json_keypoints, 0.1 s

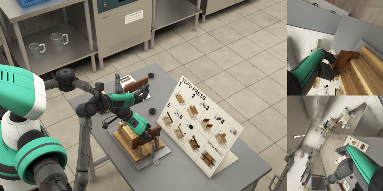R 444 -255 545, 74 67 -4, 64 -72 -26, 96, tips 15 -12 123, 21 106 124, 4 106 125, -13 107 122, -28 104 102. L 541 -218 125, 56 -5 -82, 0 100 -5, 6, tips 16 -37 123, 25 -58 125, 7 -59 124, -10 -43 56, -22 -42 51. Base. Camera -52 -1056 1409, 40 59 -70, 83 -56 1
{"right": {"points": [355.0, -335.9, 550.6, 406.9, -213.5, 560.6, 481.0, -297.4, 530.2], "thumb": [14.9, -12.0, 123.1], "index": [21.1, 105.6, 124.2], "middle": [3.9, 106.3, 125.3], "ring": [-12.6, 106.7, 121.6], "little": [-28.2, 104.4, 102.2]}, "left": {"points": [473.3, -212.4, 224.3, 540.9, -204.8, 124.6, 540.9, -230.9, 126.0], "thumb": [15.8, -37.3, 123.0], "index": [24.6, -58.1, 124.7], "middle": [7.3, -58.8, 124.3], "ring": [-10.0, -43.2, 55.9], "little": [-21.8, -41.7, 51.0]}, "base": [0.0, 0.0, 0.000]}

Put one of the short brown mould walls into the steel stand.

{"right": {"points": [354.7, -335.9, 550.6, 406.6, -213.5, 560.7, 480.7, -297.4, 530.4]}, "left": {"points": [472.5, -211.9, 215.8, 540.3, -207.5, 116.3, 540.3, -227.4, 117.4], "thumb": [16.8, -62.0, 111.5], "index": [21.8, -45.8, 119.8], "middle": [5.6, -45.6, 117.3], "ring": [-10.2, -43.2, 55.6], "little": [-21.3, -41.2, 51.4]}}
